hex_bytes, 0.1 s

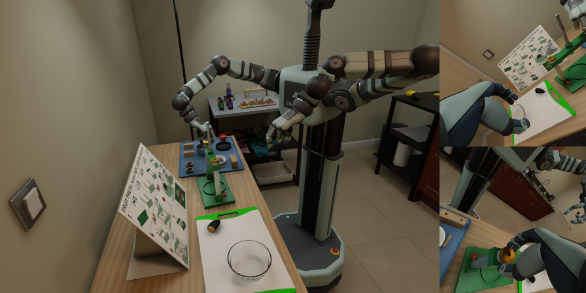R -95 478 1004, 0 100 2, 92 1 -39, 32, tips 13 17 104, 20 61 105, 5 62 105, -8 34 55. L 161 367 727, -12 99 5, 92 9 38, 40, tips 13 -13 104, 19 -65 105, 5 -66 105, -9 -34 55. Base. Camera 1529, -3 45 89, 100 7 0

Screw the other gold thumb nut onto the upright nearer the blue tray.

800800800803803879AEE80080C8007FF7F28008007EF80080080080080080080080080080080A800800800800800800800800800800800800800800800
